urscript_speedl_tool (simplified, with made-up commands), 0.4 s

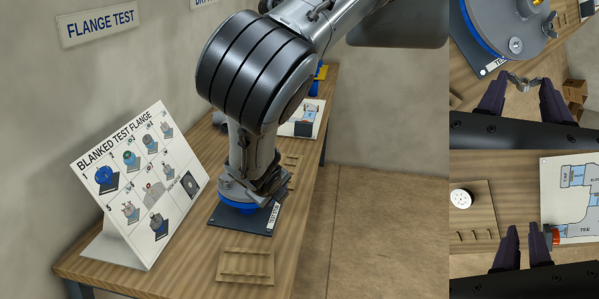R 161 422 1307, 0 100 0, 22 0 98, 17. L 106 501 745, 24 68 69, 68 -63 38, 46. Base. Camera 636, -1 45 89, 100 3 0

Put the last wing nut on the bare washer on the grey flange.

right: speedl(in_tool([0.000, 0.000, 0.000, 0.00, 0.00, 0.00]), a=5)
right: rq_move(208)
left: speedl(in_tool([0.094, 0.015, 0.004, 0.09, 0.71, 1.40]), a=5)
left: rq_move(155)
set_base([0.000, 0.000, 0.000])
